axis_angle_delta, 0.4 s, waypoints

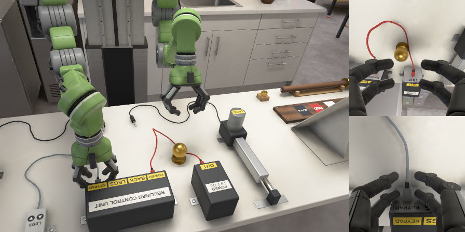R 600 -63 57, -2 0 -100, -12 99 0, 25, tips 19 -21 146, 18 21 147, -18 21 147, -18 -21 147. L 459 198 150, 32 0 -95, -12 99 -4, 40, tips 18 28 131, 18 -28 131, -18 -28 131, -18 28 131. Base. Camera 1061 25 630, -76 18 -62, 18 98 7

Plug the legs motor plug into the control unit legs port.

right position: -0.2 0.0 1.2; rotation: -0.04 -0.73 0.68 0.8; gripper: 2.5; thumb: 0.0 0.0 0.0; index: 0.0 0.0 0.0; middle: 0.0 -0.1 0.0; ring: 0.0 0.1 0.0
left position: -0.1 -0.1 0.1; rotation: -0.88 0.21 0.43 0.3; gripper: 4.0; thumb: 0.0 0.0 0.0; index: 0.0 0.0 0.0; middle: 0.0 0.0 0.0; ring: 0.0 0.0 0.0
base: 0.0 0.0 0.0
